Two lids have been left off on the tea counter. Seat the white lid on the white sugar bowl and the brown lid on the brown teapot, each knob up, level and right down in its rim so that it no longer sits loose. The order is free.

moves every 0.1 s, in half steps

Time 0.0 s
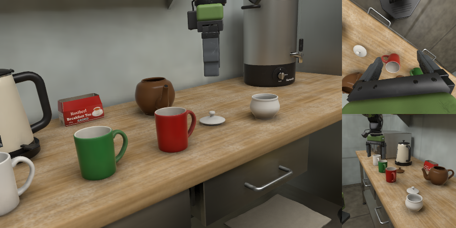C517 R518527417500600500483500401094e570440391

R502498501500500500460
R504504515502504501460
R506514536502512504460
R510526566503520507500
R512536590503526507470
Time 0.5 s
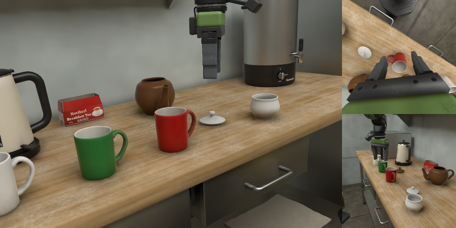C517 R519532426497600502473501404058e569441394

R513542602504530508500
R511546606506532509500
R512548604506532509500
R513548602506532509500
R512550601506532509500
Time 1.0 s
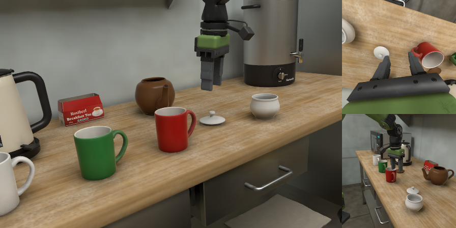C517 R521545454492599507447502415050e564450408

R510554600506532509500
R511560596506530509500
R510564590507530510500
R508560572506526509500
R506552546504522508500
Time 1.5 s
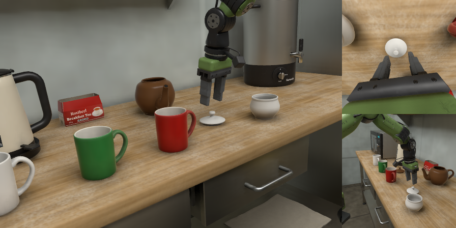C517 R523561476488598514427500432050e562464424

R503534524504514505500
R501514508
hold
hold
hold
hold
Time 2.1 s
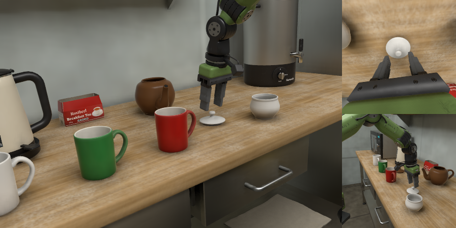C517 R524564478487598516424500435050e561467427

R502496497
R502494497
hold
hold
R501500498
R500510500
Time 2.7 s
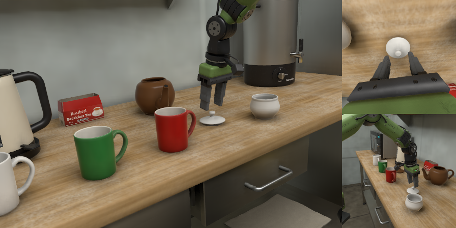C517 R524564478487598516424500435050e561467426

R502520501
R502526501
R502524501
R502514501
hold
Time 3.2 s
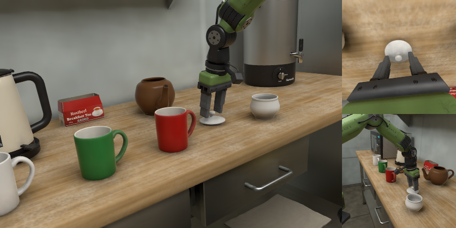C517 R523570478487598516424500435050e560471428

hold
R502496497500500500460
R501496498500500500460
R501496498500500500460
R501498498500500500460
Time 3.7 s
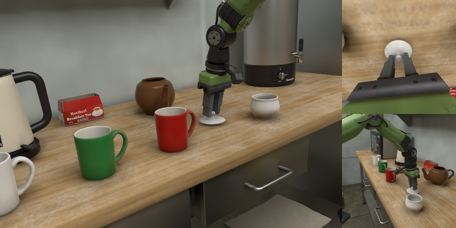C517 R523570478487598516424500435020e560471428

hold
hold
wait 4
R506476499
R512450501
R528426502
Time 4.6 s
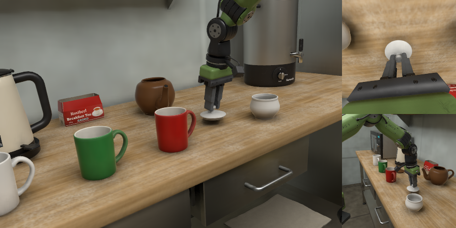C517 R525564478487598516424500435018e561468427

R547416504
R566418507
R582428509
R592444511
R600454512
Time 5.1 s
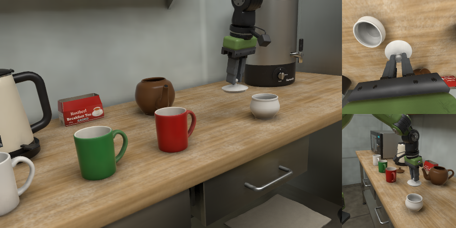C517 R544546481487598516424500435018e573453423

R602466511
R598478511
R579494509
R557506506
R529506501
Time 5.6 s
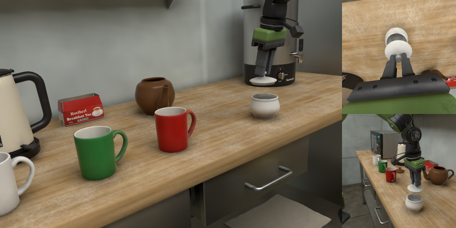C517 R564543484487598516424500435018e583447424

R510500500
hold
R501498498
hold
hold
hold
R503498500
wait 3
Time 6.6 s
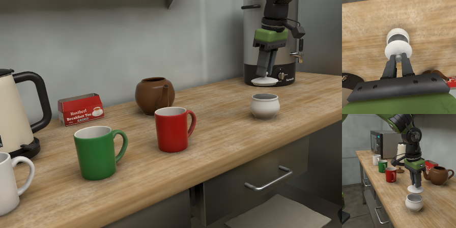C517 R564544484487598516424500435018e583447425

R502514497
R502530497
R502538497
R503536500
R504530498
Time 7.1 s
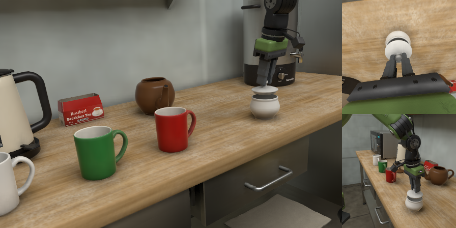C517 R564551484487598516424500435018e581451428

R502520497
R501516498
R501514498
R501508498
hold
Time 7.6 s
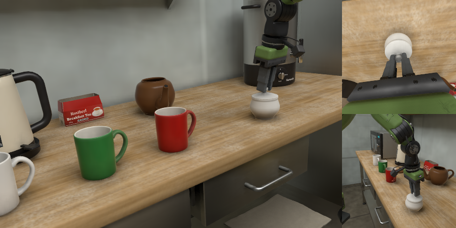C517 R565555484487598516424500435018e580453429

hold
R501504498500500500532
hold
hold
hold
hold
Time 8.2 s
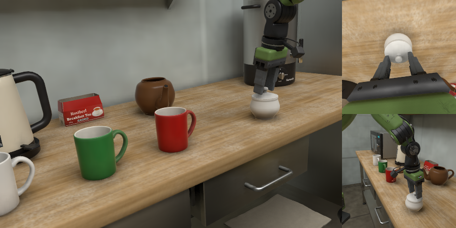C517 R564556484487598516424500435050e580453430

hold
hold
hold
R501474498
R493450495500500503500
R468434487505496506500
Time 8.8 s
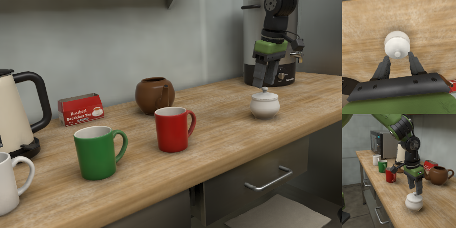C517 R563550483486598516424500435050e581451427

R436432477507494510500
R414440469510492514500
R404450466511490515500
R399460466511488515500
R397466466511490515500
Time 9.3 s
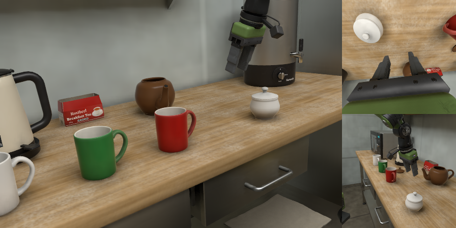C517 R542538476473594523429497429050e580443416

R395470465513490516500
R395472462513490516500
R395474462513490516500
R396478463513490516500
R396484463513488516500
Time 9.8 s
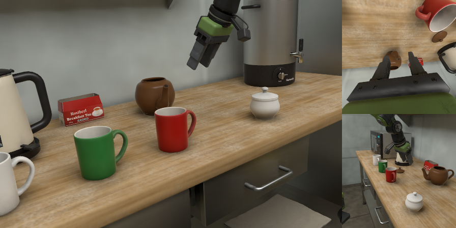C517 R514531466458586530436496423050e573443409

R393486464513488516500
R392490463513490516500
R395494462513490516500
R395498462513490516500e449532479
R396502463513490516500e446538479
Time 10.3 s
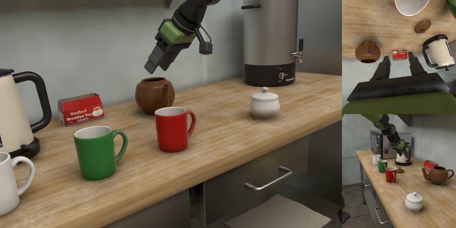C517 R482530455442574534446496416050e562449404

R396508463513490516500e446546483
R396516463512490518500e446554486
R399526466512490518500
R404534466513488516500
R412548469513488516500
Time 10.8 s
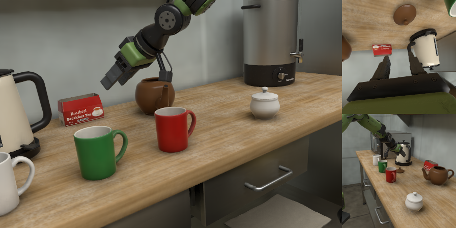C517 R455536446429561535455498411050e548464400

R424560473513490516500
R445564481509494511500
R465560487
R482558494
R491558499
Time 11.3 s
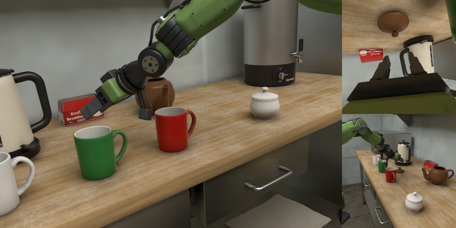C517 R444553441424555535458500409050e538483399

R498554499
R502546501
R504526501
hold
hold
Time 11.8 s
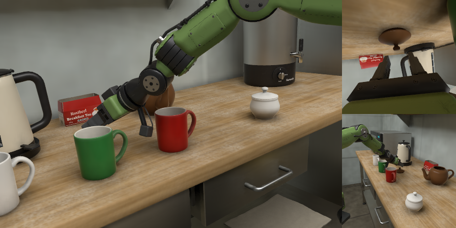C517 R443561441424555535458500409050e536490399

hold
R502498501
hold
R502504501
R500514503
R499522504
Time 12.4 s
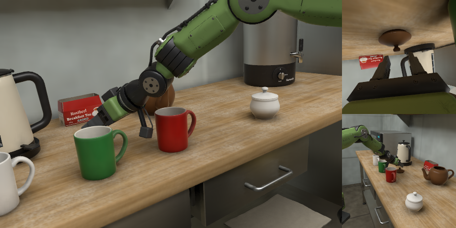C517 R443563441424555535458500409050e536492399

R499524504
R500516503
R503508502
hold
hold
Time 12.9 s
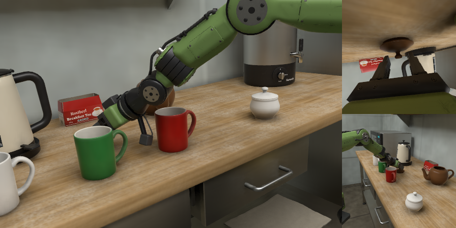C517 R443567442424555535458500409050e536496400

R503496500499500502460
R503496500499500502460
R503498500500500500460
hold
R502498501500500500461
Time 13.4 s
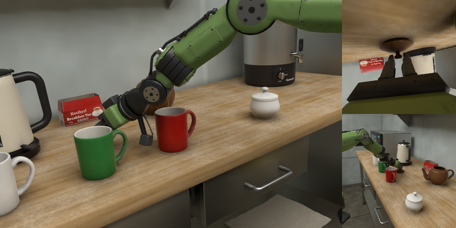C517 R443567442424555535458500409019e536496400

R502496501
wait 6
R503494502
hold
hold
hold
